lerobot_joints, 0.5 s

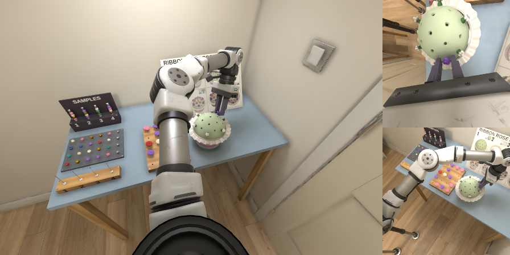R joints -12 107 113 59 55 106 -163, 786 -130 916, -42 16 -89, 79 54 -27, 22. Torso joints 588. Base. Camera 250 -1 1380, 69 -1 -72, -1 -100 0
{"j1.pos": -12.3, "j2.pos": 106.8, "j3.pos": 112.5, "j4.pos": 58.6, "j5.pos": 54.8, "j6.pos": 105.8, "j7.pos": -162.6, "grip.pos": 20, "t1.pos": 587.8, "forward.pos": 0.0, "left.pos": 0.0, "turn_left.pos": 0.0}

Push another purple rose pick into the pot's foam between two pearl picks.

{"j1.pos": -10.7, "j2.pos": 107.0, "j3.pos": 112.3, "j4.pos": 55.5, "j5.pos": 54.7, "j6.pos": 107.0, "j7.pos": -161.6, "grip.pos": 30, "t1.pos": 587.8, "forward.pos": -0.1, "left.pos": 0.0, "turn_left.pos": 0.0}
